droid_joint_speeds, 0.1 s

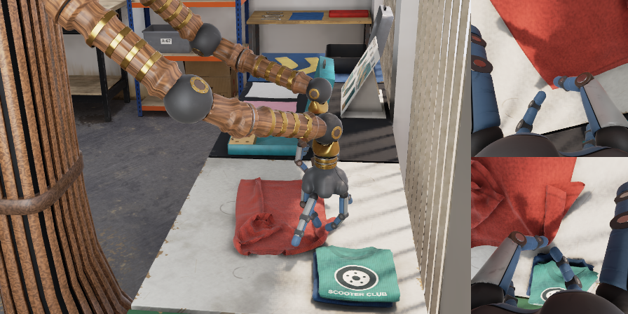R joints 13 48 -80 53 51 -72 72, 732 -45 59, -1 0 -100, 86 -50 -1, 13, tips 0 -17 176, 143 0 160, 0 15 175, -144 0 159. L joints 45 44 -85 64 46 -75 42, 711 317 50, 0 0 -100, -94 -34 0, 29, tips 0 25 179, 145 0 159, 0 -24 179, -146 0 158. Torso joints 609. Base. Camera 716 -1584 911, -13 91 -39, 99 13 -3

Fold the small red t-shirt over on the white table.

[-0.16, -0.03, 0.08, -0.31, 0.03, 0.17, -0.13, 0.87, 0.000, 0.000, 0.000, 0.000, 0.000, 0.000, 0.000, 0.000, 0.000, 0.000, 0.000, 0.000, -0.11, -0.03, 0.04, -0.20, 0.00, 0.12, -0.06, 0.85, 0.000, 0.000, 0.000, 0.006, 0.000, -0.014, 0.000, 0.000, 0.000, 0.000, 0.000, 0.000, 0.000, 0.000, 0.000, 0.00]
